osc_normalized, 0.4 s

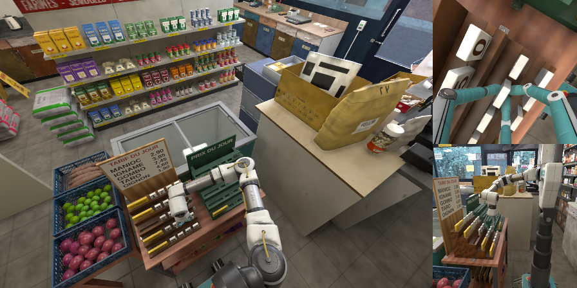R 438 -53 90, 13 0 -99, -99 1 -13, 9, tips 0 -13 200, 8 6 200, -7 6 200. Base. Camera 46 -47 1186, 56 -33 -76, -51 -86 0

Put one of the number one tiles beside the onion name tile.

[-0.014, -0.002, 0.195, 0.000, 0.000, 0.000, 1.00, 0.000, 0.000, 0.000, 0.000, 0.000, 0.000, 0.000, 0.000, 0.000, 0.000, 0.000, 0.000]
